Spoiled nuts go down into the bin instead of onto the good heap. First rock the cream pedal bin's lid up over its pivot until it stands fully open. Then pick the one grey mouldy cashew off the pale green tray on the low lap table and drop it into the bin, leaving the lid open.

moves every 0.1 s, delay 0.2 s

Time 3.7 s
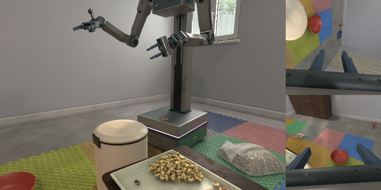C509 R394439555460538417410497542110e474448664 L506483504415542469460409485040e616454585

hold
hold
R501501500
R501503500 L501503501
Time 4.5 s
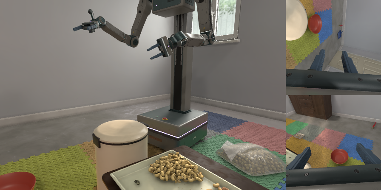C509 R394440555460538417409497542110e474449664 L506484504415542469460409485040e616454585

R500522500e496521498 L501523500e501522499
R500526500e497524498 L501526500e501525499
R500530500e498526498 L500530500e500527499
R501533500e499527499 L500534500e500528499
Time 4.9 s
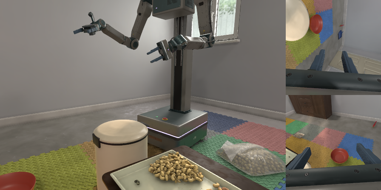C509 R394445555460538417409497542110e474454664 L506490504415542469460409485040e616459585

R501533500e499527499 L500534500e500528499
R501531500e498527499 L501532500e500528499
R501528500e497527499 L501529500e501528499
R501527501e497527499 L501528501e501528499
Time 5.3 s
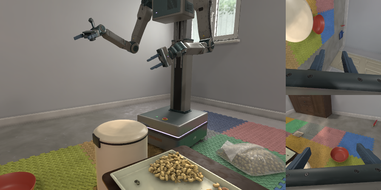C509 R394456555460538417410497542110e474463664 L506500504415542469460409485040e616468585

R501527501e496527499 L501528501e501528499
R500528501e496527499 L500528501e501528499
R500529500e497527499 L500529500e500528499
R500529500e497527498 L500530500e500528499
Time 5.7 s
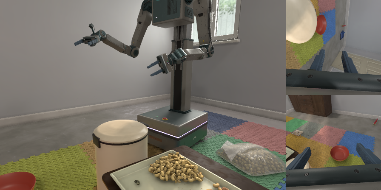C509 R394465555460538417410497542110e474472664 L506509504415542469460409485040e616478585

R501528500e497527498 L501529500e501528499
R501528500e497527499 L501529500e501528499
R501528500e497527499 L501528500e501528499
R501529500e497527499 L500530500e501528499
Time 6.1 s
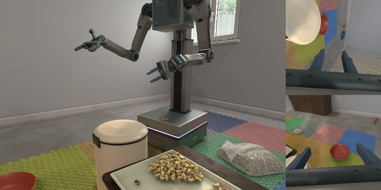C509 R394474555460538417410497542110e474482664 L506518504415542469460409485040e616487585

R501529500e497527499 L500529500e501528499
R500528500e497527499 L500529500e501528499
R500529501e497527499 L501529500e501528500
R500528501e497527499 L501529501e501528500
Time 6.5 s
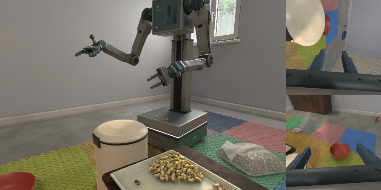C509 R394483555460538417409497542110e474491664 L506528504415542469460409485040e616496585

R501528501e497527499 L501529501e501528500
R501528500e497527499 L500529501e501528499
R501528500e497527499 L500529500e501528499
R500529500e497527499 L500530500e501528499
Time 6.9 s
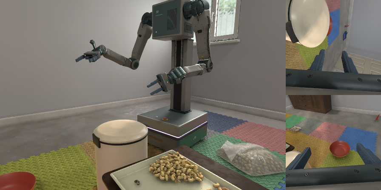C509 R394493555460538417410497543110e474500664 L506537504415542469460409485040e616505585

R500528500e497527499 L500529500e501528499
R500529500e497527499 L501529500e501528499
R501529500e497527499 L501529500e501528499
R501528500e497527499 L501528500e501528499
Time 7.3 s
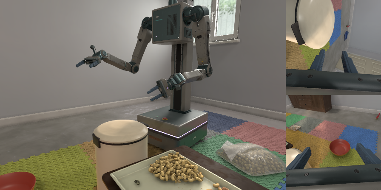C509 R394502555460538417410497542110e474509664 L506546504415542469460409485040e616515585

R501527500e497527499 L500528500e501528499
R500528500e497527499 L500529500e501528499
R500528500e497527499 L500530500e501528499
R500530501e497527499 L500530500e501528499
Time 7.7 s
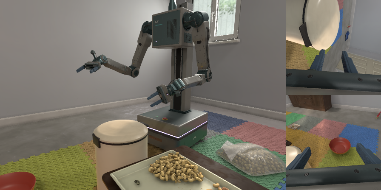C509 R394511555460538417409497542110e474519664 L506555504415542469460409485040e616524585

R500529501e497527499 L500530500e501528499
R501529501e497527499 L500529500e501528500
R501528500e497527499 L501529500e501528500
R501528500e497527499 L501528500e501528500
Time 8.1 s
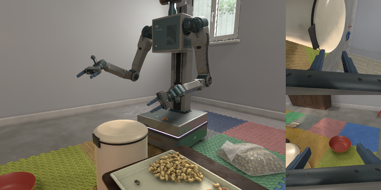C509 R394520555460538417410497542110e474528664 L506565504415542469460409485040e616533585

R500528500e497527499 L501529500e501528500
R500527500e496527499 L500528501e501528500
R500526500e496526499 L500527500e501528500
R500522500e495526498 L500523500e502527499
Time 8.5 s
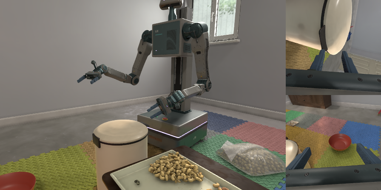C509 R394530555460538417409497542110e474537664 L506574504415542469460409485040e616542585

R500518500e495521499 L500519500e502523499
R500514500e496515499 L501514500e502517499
R501510500e497509499 L501510500e501510500
hold
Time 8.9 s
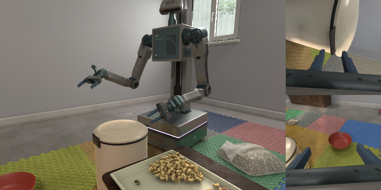C509 R394537555460538417410497542110e474546664 L506581504415542469460409485040e616551585

L500504500
hold
R500501501
hold
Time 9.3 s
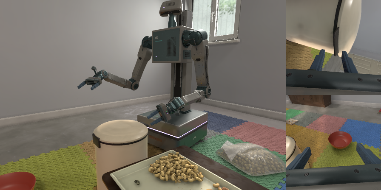C509 R394539555460538417409497542110e474548664 L506583504415542469460409486040e616554585

hold
hold
L498501499
L496502497
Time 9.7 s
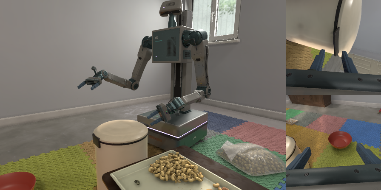C509 R394539555460538417409497542110e474548664 L506584504415542469460409485040e616554585

L491502493
L486503490
L482502487
L480500485
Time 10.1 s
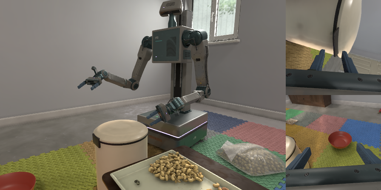C509 R394539555460538417409497542110e474548664 L505584503415542469460409485040e615554584

L482494487
L485485489
L490472493
L491458493500501500500
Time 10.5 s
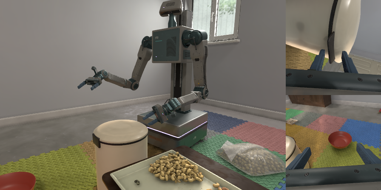C509 R394539555460538417410497542110e474548664 L498583499415542469460409486040e608555580

L491447493500501499500
L490441492
L487437489500500499500
L483436487500500499500
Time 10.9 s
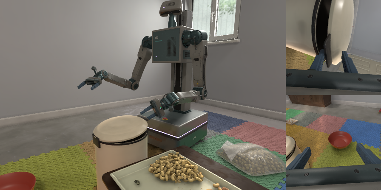C509 R394539555460538417409497542110e474548664 L495572497415543470459410485040e606555577

L479437484500500499500
L476438482500500498500
L472441480
L469443478
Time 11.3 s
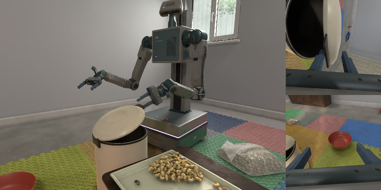C509 R394539555460538417410497542110e474548664 L490552493416545470458410485040e598555570

L465447475501500499500
L463451473
L460455470501500498500
L457458469
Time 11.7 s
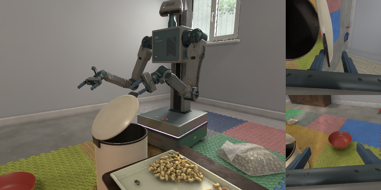C509 R394539555460538417410497542110e474548664 L480533486416546470456411485040e582553559

L455462467
L454467467500500499500
L454472466
L455477467500500499500
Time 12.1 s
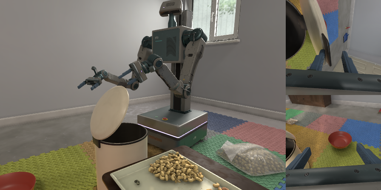C509 R394539555460538417410497542110e474548664 L466518476417548471455412484040e564545546

L457482468500499499500
L459486470
L463490473500500499500
L466493475500500499500
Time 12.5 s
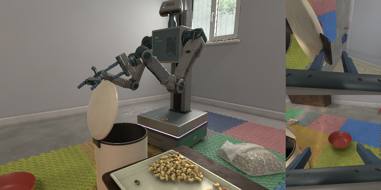C509 R394539555460538417410497542110e474548665 L451510465418549471453413484040e550533535

L470496478
L473498480
L477499483
L481500485
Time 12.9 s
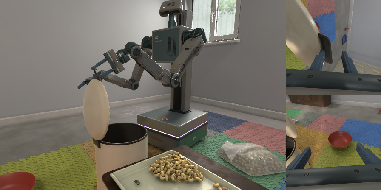C509 R394539555460538417410497542110e474548665 L439507456419551471452414483040e541523528

L486500489500500499500
L491501492
L495500496
hold
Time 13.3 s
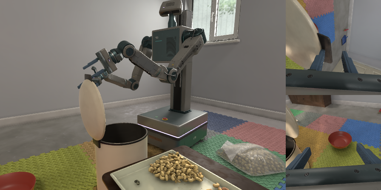C509 R394539555460538417410497542110e474548665 L431507451419551471452414483040e536516525

hold
hold
hold
L503501501
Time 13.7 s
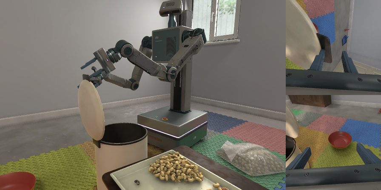C509 R394539555460538417409497542110e474548665 L430507450419552471451414483040e535514524

L506501504
L514502509498502498500
L522501514496504496500
L531503513492507493500
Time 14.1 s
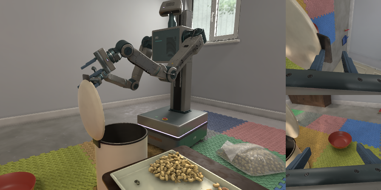C509 R394540555460538417409497542110e474548665 L430507450419552471451414483040e536515524

L536504507490510491500
L537507494488512489500
L536508482487513487500
L535510471487513486500
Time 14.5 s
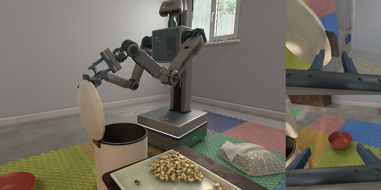C509 R394539555460538417409497542110e474548665 L439508454421555472445417492040e540521526

L533510464487513486500
L533511461487513486500
L532510459486514487500
L533511459486514487500
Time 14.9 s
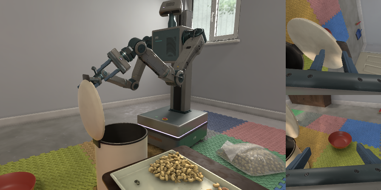C509 R394539555460538417409497542110e474548665 L450510446426562475434426513040e546520519

L533510459486513486500
L533510459486513486500
L533510459486513486500
L533510459486513486500
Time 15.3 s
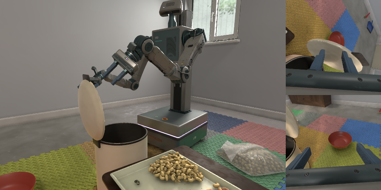C509 R394539555460538417409497542110e474548665 L461514433432569476427441535040e552515509

L533510459487513486500
L532510459487513486500
L533509459486513487500
L533510459486513487500
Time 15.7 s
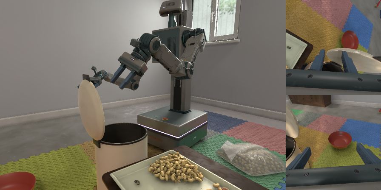C509 R394539555460538417409497542110e474548665 L471517419440576474426460554040e555508502

L533510459486513487500
L531509461487513487500
L528508464488512488500
L523506471490509490500
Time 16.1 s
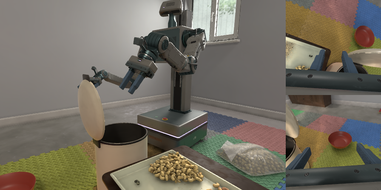C509 R394539555460538417409497542110e474548665 L482520405447580471431480569040e558501495

L518505478492507492500
L511503488
L505501495
hold
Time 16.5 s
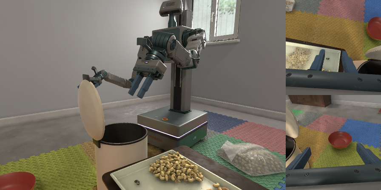C509 R394539555460538417410497542110e474548665 L490523394453582467438497579040e559493491

hold
hold
hold
hold
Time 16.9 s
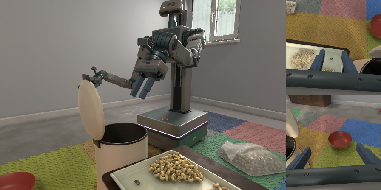C509 R394539555460538417409497542110e474548665 L491523393454582466440500580040e559492491

L500499501
hold
hold
R500502500 L500501501
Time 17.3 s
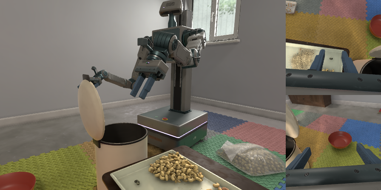C509 R394539555460538417409497542110e474548665 L491523393454582466440500580040e559492491

R500505500e497503498 L500504501e498499499
R500509500e497508498 L500509501e498504499
R500515500e497514498 L500515501e498510499
R500520500e497519498 L500520501e498516499
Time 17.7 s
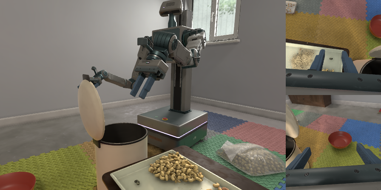C509 R394540555460538417409497542110e474548665 L491523393454582466440500580040e559492491

R500526500e497523498 L500525500e498520499
R500530500e498526498 L500530500e498523499
R500534501e499527499 L500533500e498524499
R500532501e498527499 L500531501e499524499
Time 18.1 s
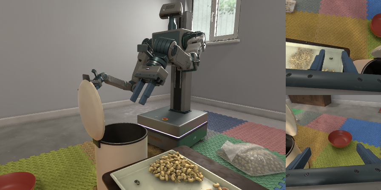C509 R394546555460538417410497542110e474554664 L491529393454582466440500580040e559498491

R500531501e498527499 L501530501e499524499
R500528500e497527498 L501528501e499524499
R500529500e497527498 L500529500e499524499
R501529500e497527498 L500529500e498524499
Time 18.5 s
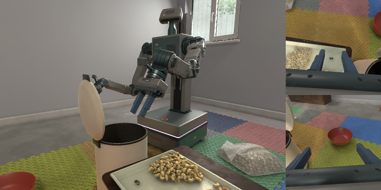C509 R394556555460538417410497542110e474563665 L491539393454582466440500580040e559508491

R501529500e497527498 L500529500e498524499
R500528500e497527498 L500527501e499524499
R500528500e497527498 L500528501e499524499
R500527500e496526498 L500527501e499524499
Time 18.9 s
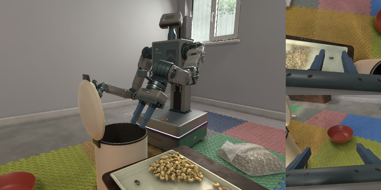C509 R394566555460538417409497542110e474573665 L491549393454582466440500580040e559517491

R500529501e497526499 L500528501e499523499
R500528501e497526499 L501527500e499523499
R500527501e497526499 L501526500e499523498
R500527500e497527498 L501527500e499523498
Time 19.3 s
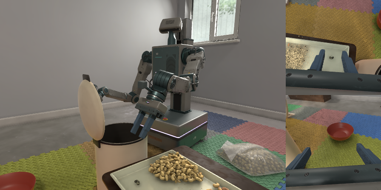C509 R394575555460538417409497542110e474582664 L491558393454582466440500580040e559526491

R500528500e497527498 L500528500e498524499
R500529500e497527498 L500528501e498524499
R500529500e497527499 L500528501e498524499
R500528500e497526499 L500527501e499524499
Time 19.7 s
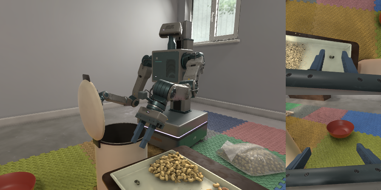C509 R394584555460538417410497542110e474591664 L491567393454582466440500580040e559535491

R500528500e497526499 L500528500e499523499
R500528500e497526499 L500528500e499523499
R500527500e497526499 L500527500e499523499
R500527500e497526499 L500526500e499523499
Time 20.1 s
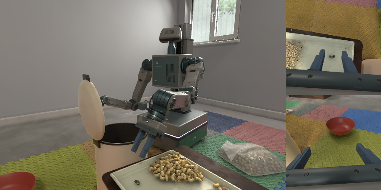C509 R394593555460538417409497542110e474600664 L491576393454582466440500580040e559544491

R500527500e497526499 L500527500e499523499
R500526500e497526499 L500526500e499523499
R500524500e496526499 L500523501e499523498
R500519500e495523499 L500518501e499520498
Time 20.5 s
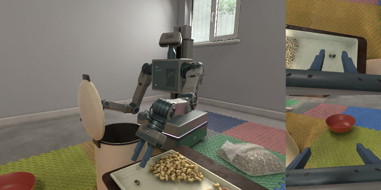C509 R394602555460538417409497542110e474609664 L491585393454582466440500580040e559553491

R500513501e495516499 L500512500e499513498
hold
hold
hold
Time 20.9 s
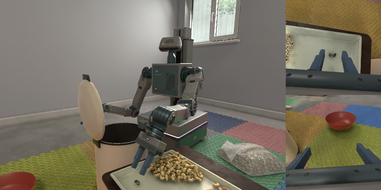C509 R394608555460538417409497542110e474617664 L491592393454582466440500580040e559561491

R500502500
hold
hold
L500501501
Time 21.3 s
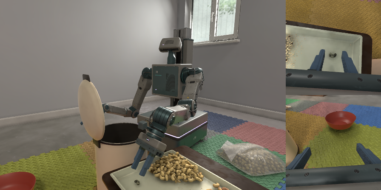C509 R394609555460538417410497542110e473618664 L491592393454582466440500580040e559561490

L500503500
L499506500
L498511498
L496517498
